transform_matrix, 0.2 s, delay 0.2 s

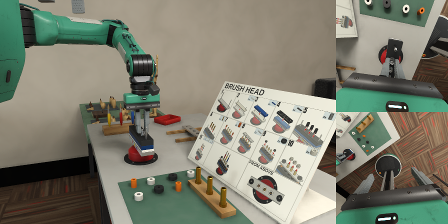R 396 -152 453, 0 0 -100, 0 -100 0, 110. L 457 255 117, 0 0 -100, -93 -38 0, 14. Base. Camera 574 -592 381, -4 97 -24, 100 4 -1
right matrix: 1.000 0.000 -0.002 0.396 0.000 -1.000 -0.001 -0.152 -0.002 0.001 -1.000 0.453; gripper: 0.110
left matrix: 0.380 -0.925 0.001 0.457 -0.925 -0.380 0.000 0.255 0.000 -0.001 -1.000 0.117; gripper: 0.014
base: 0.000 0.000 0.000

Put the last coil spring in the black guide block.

left matrix: 0.379 -0.925 0.006 0.457 -0.925 -0.379 -0.002 0.254 0.004 -0.005 -1.000 0.110; gripper: 0.000
